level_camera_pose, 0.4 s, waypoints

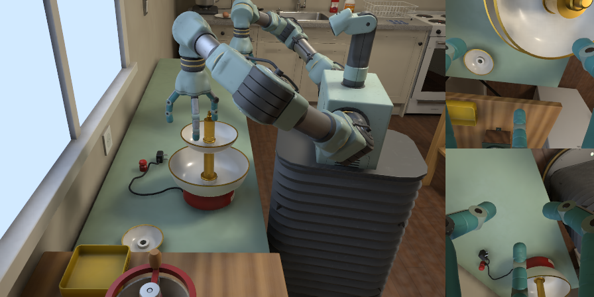R 79 468 1409, 0 100 0, 58 0 -82, 59, tips 0 -38 146, 32 19 146, -33 19 146. L -65 430 882, 0 100 1, 78 -1 63, 123, tips 0 69 147, 61 -35 147, -60 -35 147. Base. Camera 733, 1 50 87, 100 -3 0
R520617602500600500558500418059t500500500i500500500m500500500 L484608470500600501578499563123t500500500i500500500m500500500 B500500500

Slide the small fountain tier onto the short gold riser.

Rt500501500 L467624446499600500536500593124
